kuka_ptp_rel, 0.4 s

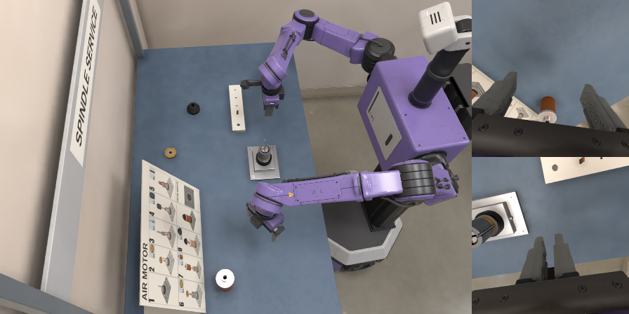R joints 82 51 110 112 -41 -132 -64, 459 -184 147, 1 1 -100, -12 -99 -1, 16. L joints 146 13 14 81 3 -80 66, 570 246 195, 1 0 -100, -52 85 0, 94. Torso joints 718. Base. Camera 722 618 1354, -8 -46 -88, -98 18 0

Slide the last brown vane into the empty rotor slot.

R: PTP_REL {A1 -8.77, A2 0.89, A3 4.23, A4 -11.80, A5 -11.61, A6 4.64, A7 -17.96}
L: PTP_REL {A1 0.04, A2 0.03, A3 -0.03, A4 0.13, A5 -0.06, A6 0.13, A7 -0.04}
